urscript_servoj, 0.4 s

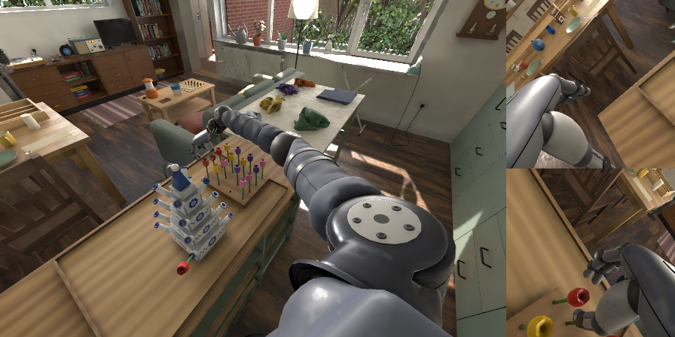R joints 68 38 -59 39 92 -59 -47, 707 -374 173, 0 -1 -100, 80 59 -1, 43, tips 15 18 124, 24 76 125, 6 75 126, -10 40 66, -21 39 60. L joints 81 58 -47 110 69 -98 41, 534 295 454, 0 0 -100, -100 0 0, 96, tips 15 12 123, 21 -106 124, 4 -106 125, -13 -107 122, -28 -104 102. Torso joints 830. Base. Head -46 43. Camera 108 -59 707, 51 -52 -68, -72 -70 0
servoj([1.1782, 0.6637, -1.0354, 0.6890, 1.6083, -1.0281, -0.8225]) # right
rq_move(142) # right
set_thumb([0.015, 0.018, 0.124]) # right
set_index([0.024, 0.076, 0.125]) # right
set_middle([0.006, 0.075, 0.126]) # right
set_ring([-0.010, 0.040, 0.066]) # right
set_little([-0.021, 0.039, 0.060]) # right
servoj([1.4064, 1.0181, -0.8277, 1.9129, 1.2048, -1.7097, 0.7156]) # left
rq_move(0) # left
set_thumb([0.015, 0.012, 0.123]) # left
set_index([0.021, -0.106, 0.124]) # left
set_middle([0.004, -0.106, 0.125]) # left
set_ring([-0.013, -0.107, 0.122]) # left
set_little([-0.028, -0.104, 0.102]) # left
set_torso([0.830])
set_base([0.000, 0.000, 0.0000])
set_head([-0.7999, 0.7506])

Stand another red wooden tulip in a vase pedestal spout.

servoj([1.1402, 0.6287, -1.0095, 0.6198, 1.6231, -0.9912, -0.8934]) # right
rq_move(182) # right
set_thumb([0.015, 0.024, 0.124]) # right
set_index([0.024, 0.068, 0.125]) # right
set_middle([0.006, 0.065, 0.126]) # right
servoj([1.4066, 1.0189, -0.8272, 1.9146, 1.2054, -1.7103, 0.7164]) # left
set_base([0.000, 0.000, -0.0002])
set_head([-0.7984, 0.7508])
